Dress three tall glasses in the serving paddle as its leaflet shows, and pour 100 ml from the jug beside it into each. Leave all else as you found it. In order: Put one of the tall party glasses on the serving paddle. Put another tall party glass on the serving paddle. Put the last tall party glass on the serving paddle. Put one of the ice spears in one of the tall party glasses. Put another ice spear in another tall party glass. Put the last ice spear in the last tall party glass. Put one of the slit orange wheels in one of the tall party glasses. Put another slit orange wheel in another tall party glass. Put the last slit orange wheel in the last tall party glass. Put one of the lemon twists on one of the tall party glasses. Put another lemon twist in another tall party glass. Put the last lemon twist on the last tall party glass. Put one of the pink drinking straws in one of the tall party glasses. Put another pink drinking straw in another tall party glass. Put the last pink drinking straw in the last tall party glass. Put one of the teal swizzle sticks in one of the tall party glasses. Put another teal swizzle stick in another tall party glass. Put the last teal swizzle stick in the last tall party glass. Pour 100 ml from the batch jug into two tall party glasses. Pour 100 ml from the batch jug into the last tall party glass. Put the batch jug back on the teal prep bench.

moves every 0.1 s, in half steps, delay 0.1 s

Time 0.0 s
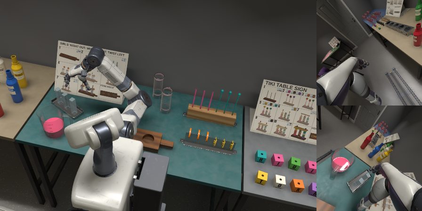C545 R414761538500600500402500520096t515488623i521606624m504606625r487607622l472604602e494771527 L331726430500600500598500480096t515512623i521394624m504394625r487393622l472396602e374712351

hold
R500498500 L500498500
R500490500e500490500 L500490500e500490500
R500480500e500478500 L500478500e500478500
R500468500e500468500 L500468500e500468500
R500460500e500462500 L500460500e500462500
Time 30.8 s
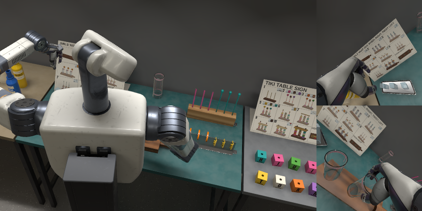C545 R477778507501600500511500599051t514511624i524577626m506576626r489543555l478542550e544756446 L388741556500600500476500403026t515482624i515424626m506457575r490460566l479461559e341695460

R500510500
R500510500
R500510500
R500512500
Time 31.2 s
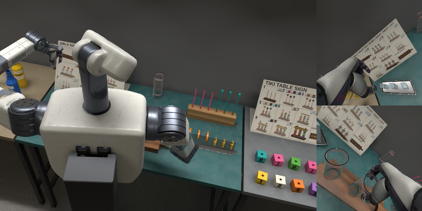C545 R477781507501600500511500599051t514511624i524577626m506576626r489543555l478542550e545756445 L388741556500600500476500403026t515482624i515424626m506457575r490460566l479461559e341695460

R500510500
R500498500
hold
hold
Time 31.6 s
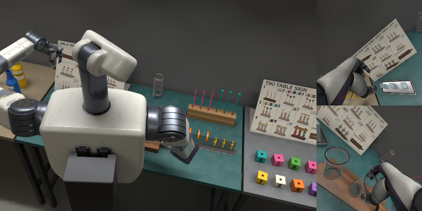C545 R477782506501600500511500599051t514510624i524576626m506576626r489543555l478542550e545756444 L388741555500600500476500403026t515482624i515424626m506457575r490460566l479461559e341695460

hold
hold
hold
R500500500t502517499i499492499m501491498
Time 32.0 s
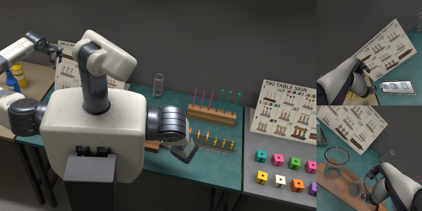C545 R477782507501600500511500599051t514510624i524576626m506576626r489543555l478542550e545756445 L388741556500600500476500403026t515482624i515424626m506457575r490460566l479461559e341695460

Rt501508500i500496499m500496499
Rt500499500i500501500m500501500
Rt500498500i500503500m499503500
Rt500496500i500505500m500505500
Rt500489500i500515500m500515500r500499502l500499501
Rt501484500i500517500m500517500r500498506l501498505
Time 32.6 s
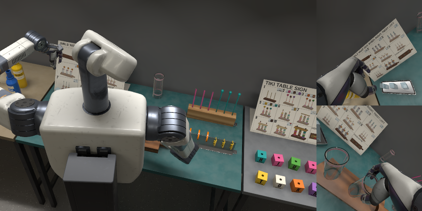C545 R477782507501600500511500599055t514508624i524578626m506578626r489543555l478542550e545756445 L388741556500600500476500403026t515482624i515424626m506457575r490460566l479461559e341695460

Rt501491500i500512500r500499505l501498504
Rt501500500r500499507l501499506
R501486498
R501464498t500503500r500499504l500499504
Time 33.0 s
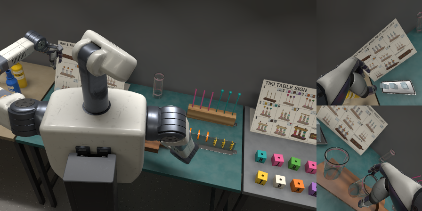C545 R477782507501600500511500599085t515495625i524595626m506595626r490541561l478540555e545756445 L388741556500600500476500403026t515482624i515424626m506457575r490460566l479461559e341695460

R505438508l500500502
R511422521m501500500
R523436547r500500501
R536468576e514474542
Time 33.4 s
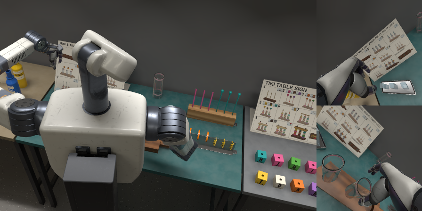C545 R478771508500600500512500599082t515498625i524595626m506596626r490540565l478539559e543755449 L388741556500600500476500403026t515482624i515424626m506457575r490460566l479461559e341695460

R547494595e524470537
R552500601
R550500600
R549500598
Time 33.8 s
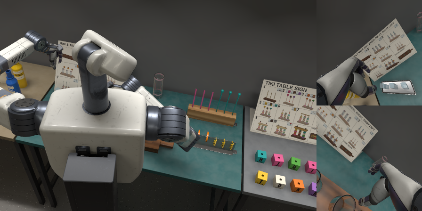C545 R486767525501600500511500599082t515498625i524595626m507596626r490540566l478539559e547749457 L388741556500600500476500403026t515482624i515424626m506457575r490460566l479461559e341695460

R550500598
R550502598502500501500
R550502600
R550502600
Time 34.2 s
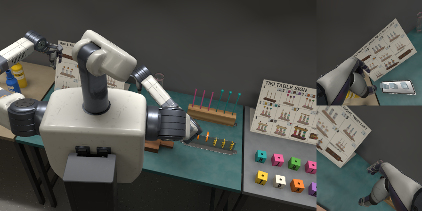C545 R495767543501600499511500599082t515498625i524595626m507596626r490540566l478539559e548744463 L388741556500600500476500403026t515482624i515424626m506457575r490460566l479461559e341695460

R550500600
R549500598e492458544
R550500600e488454549
R548502599
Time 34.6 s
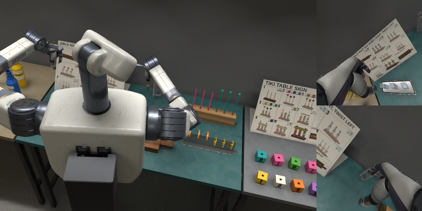C545 R506767565500600499511501599082t515498625i524595626m507596626r490540566l478539559e546736472 L388741556500600500476500403026t515482624i515424626m506457575r490460566l479461559e341695460

R546502594
R545500590502500501500
R535500571
R524500550
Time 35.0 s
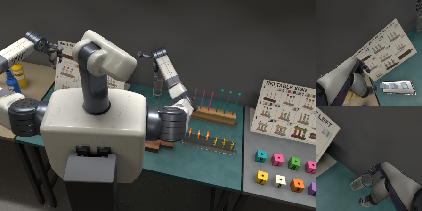C545 R515767584500600499511501599082t515498625i524595626m507596626r490540566l478539559e541726482 L388741556500600500476500403026t515482624i515424626m506457575r490460566l479461559e341695460

R513502526
hold
hold
hold
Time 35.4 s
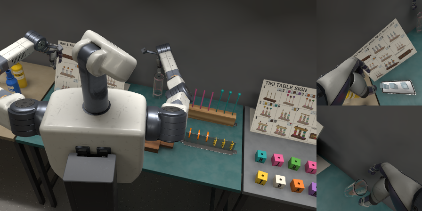C545 R519767591499600500511500599082t515498625i524595626m507596626r490540566l478539559e537720487 L388741556500600500476500403026t515482624i515424626m506457575r490460566l479461559e341695460

hold
hold
hold
R500522500
R500546500
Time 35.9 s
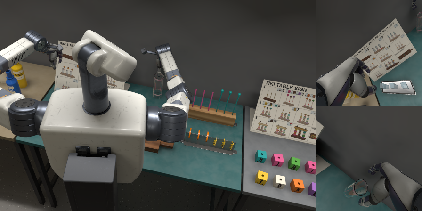C545 R519767591500600500511500599082t515498625i524595626m507596626r490540566l478539559e537720486 L388741556500600500476500403026t515482624i515424626m506457575r490460566l479461559e341695460

R498566499
R498568499
R498562499
R498548499
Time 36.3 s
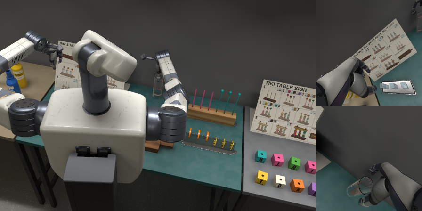C545 R519778591500600500511500599082t515498625i524595626m507596626r490540566l478539559e534722486 L388741556500600500476500403026t515482624i515424626m506457575r490460566l479461559e341695460

R500524500
hold
R500500500
hold
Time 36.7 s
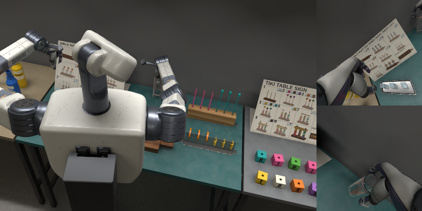C545 R519785591500600500511500599082t515498625i524595626m507596626r490540566l478539559e531722486 L388741556500600500476500403026t515482624i515424626m506457575r490460566l479461559e341695460

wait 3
Rt500504500i500497500m500495500
hold
Rt500504500i500497500
Rt500504500i500497500m500495500
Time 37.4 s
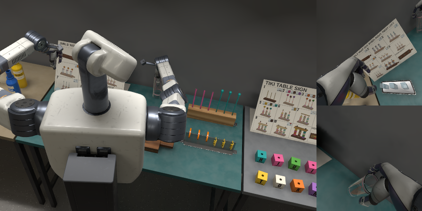C545 R519785591500600500511500599076t515501625i524593626m507592626r490540566l478539559e531722486 L388741556500600500476500403026t515482624i515424626m506457575r490460566l479461559e341695460

Rt500504500i500497500m500495500
Rt500504500i500497500m500495500
Rt500504500i500497500m500495500
Rt500504500i500497500m500495500
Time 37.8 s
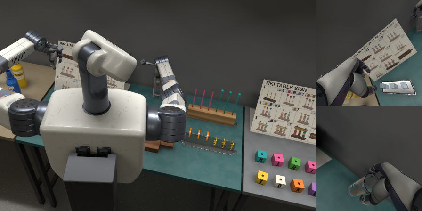C545 R519785591500600500511500599067t515506625i524590626m507586626r490540566l478539559e531722486 L388741556500600500476500403026t515482624i515424626m506457575r490460566l479461559e341695460

Ri500497500m500495500
Rt500504500i500497500m500495500
Rt500504500i500497500m500494500
Rt500499500i500496500m500494500
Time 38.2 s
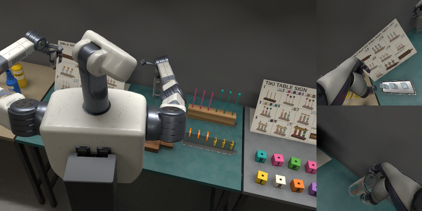C545 R519785591500600500511500599059t515509625i524586626m507580626r490540566l478539559e531722486 L388741556500600500476500403026t515482624i515424626m506457575r490460566l479461559e341695460

Rm500500499
Ri500496500
Ri500496500
Ri500495500
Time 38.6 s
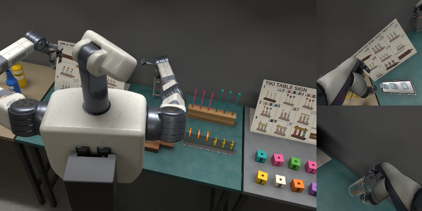C545 R519785591500600500511500599057t515508625i524581626m507579625r490540566l478539559e531722486 L388741556500600500476500403026t515482624i515424626m506457575r490460566l479461559e341695460

Ri500495500
Ri500495500
Rt500504500i500498499m500499500
Rt500511499i500496499m500496499r500501498l501500498
Rt501518499i499493499m499493499r500500497
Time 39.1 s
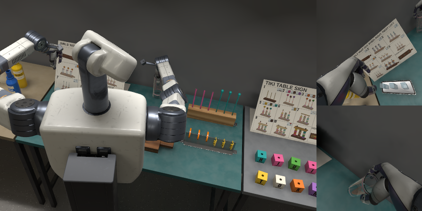C545 R519785591500600500511500599054t515509625i524577625m507579625r490540566l478539559e531722486 L388741556500600500476500403026t515482624i515424626m506457575r490460566l479461559e341695460

Rt501517499i499491499m499493499l501500497
R500488500t501518498i499488498m500491498r500500497 L506510496500504500500
R500468500r500500497l501500498 L516528487500512500500
R500444494m500491498l500500498 L528554476500524500500
